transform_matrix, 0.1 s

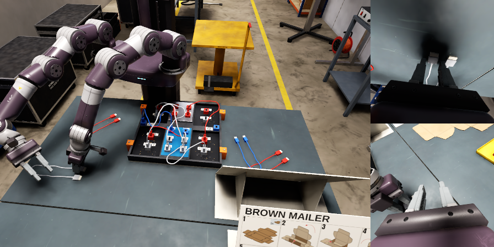R 671 -64 128, 19 74 -64, 97 -22 3, 36. L 550 -47 26, 9 -33 -94, 97 25 1, 33. Base. Camera 936 586 837, -68 -26 -69, -36 93 0
right matrix: 0.119 0.975 0.189 0.671 0.631 -0.221 0.744 -0.064 0.767 0.030 -0.641 0.128; gripper: 0.036
left matrix: -0.236 0.967 0.093 0.550 0.908 0.253 -0.333 -0.047 -0.346 0.006 -0.938 0.026; gripper: 0.033
base: 0.000 0.000 0.000

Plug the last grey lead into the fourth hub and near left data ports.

right matrix: 0.119 0.975 0.188 0.671 0.631 -0.221 0.744 -0.064 0.767 0.030 -0.641 0.128
left matrix: -0.236 0.967 0.093 0.550 0.908 0.254 -0.333 -0.047 -0.346 0.006 -0.938 0.022
